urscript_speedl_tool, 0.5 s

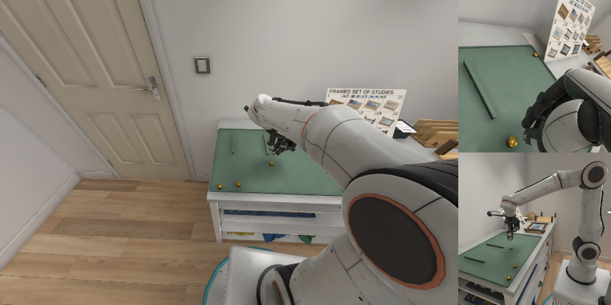R 219 506 516, 0 100 0, 88 0 47, 0, tips 22 59 175, 34 75 178, 9 75 177, -14 57 91, -30 56 82. Base. Camera 609, 0 71 71, 100 0 0

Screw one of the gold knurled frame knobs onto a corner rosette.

speedl(in_tool([0.002, -0.006, 0.067, 0.00, 0.00, 0.00]), a=5)
rq_move(184)
set_thumb([0.000, -0.027, 0.001])
set_index([-0.004, 0.022, -0.004])
set_middle([-0.001, 0.024, 0.000])
set_ring([0.000, 0.000, 0.004])
set_little([-0.001, 0.000, 0.002])
set_base([0.000, 0.000, 0.000])
